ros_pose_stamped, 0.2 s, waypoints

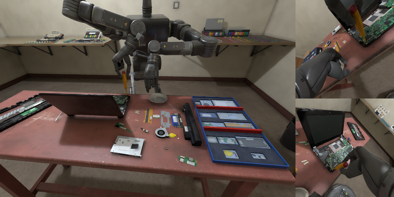R 458 -190 142, 8 6 -100, 13 -99 -5, 8, tips 15 30 124, 15 61 126, 7 45 63, -10 43 56, -22 41 51. L 450 -63 43, 0 0 -100, -94 33 0, 9, tips 15 -30 125, 15 -64 126, 6 -43 75, -10 -40 66, -21 -39 60. Base. Camera 1098 -164 399, -83 12 -54, 16 99 -2
right_pose: {position: {x: 0.4582, y: -0.1900, z: 0.1420}, orientation: {x: -0.997, y: -0.066, z: -0.040, w: 0.025}}
right_gripper: {position: 0.0077}
right_thumb: {thumb_x: 0.0148, thumb_y: 0.0302, thumb_z: 0.1244}
right_index: {index_x: 0.0154, index_y: 0.0606, index_z: 0.1258}
right_middle: {middle_x: 0.0067, middle_y: 0.0451, middle_z: 0.0630}
right_ring: {ring_x: -0.0100, ring_y: 0.0431, ring_z: 0.0559}
right_little: {little_x: -0.0220, little_y: 0.0415, little_z: 0.0513}
left_pose: {position: {x: 0.4496, y: -0.0626, z: 0.0429}, orientation: {x: 0.577, y: -0.817, z: 0.000, w: 0.001}}
left_gripper: {position: 0.0093}
left_thumb: {thumb_x: 0.0153, thumb_y: -0.0296, thumb_z: 0.1247}
left_index: {index_x: 0.0150, index_y: -0.0643, index_z: 0.1258}
left_middle: {middle_x: 0.0063, middle_y: -0.0434, middle_z: 0.0747}
left_ring: {ring_x: -0.0097, ring_y: -0.0401, ring_z: 0.0664}
left_little: {little_x: -0.0208, little_y: -0.0392, little_z: 0.0597}
base: {forward: 0.0000, left: 0.0000, turn_left: 0.000}

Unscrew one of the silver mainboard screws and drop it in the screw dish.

right_pose: {position: {x: 0.4580, y: -0.1901, z: 0.1399}, orientation: {x: -0.997, y: -0.066, z: -0.039, w: 0.025}}
right_gripper: {position: 0.0000}
right_thumb: {thumb_x: 0.0162, thumb_y: 0.0393, thumb_z: 0.1215}
right_index: {index_x: 0.0168, index_y: 0.0507, index_z: 0.1229}
right_middle: {middle_x: 0.0066, middle_y: 0.0451, middle_z: 0.0632}
right_ring: {ring_x: -0.0102, ring_y: 0.0425, ring_z: 0.0565}
right_little: {little_x: -0.0216, little_y: 0.0415, little_z: 0.0513}
left_pose: {position: {x: 0.4497, y: -0.0627, z: 0.0429}, orientation: {x: 0.577, y: -0.817, z: 0.000, w: 0.001}}
left_thumb: {thumb_x: 0.0154, thumb_y: -0.0292, thumb_z: 0.1243}
left_index: {index_x: 0.0147, index_y: -0.0642, index_z: 0.1258}
left_middle: {middle_x: 0.0061, middle_y: -0.0435, middle_z: 0.0742}
left_ring: {ring_x: -0.0098, ring_y: -0.0395, ring_z: 0.0658}
left_little: {little_x: -0.0211, little_y: -0.0392, little_z: 0.0590}
base: {forward: 0.0000, left: -0.0001, turn_left: 0.000}
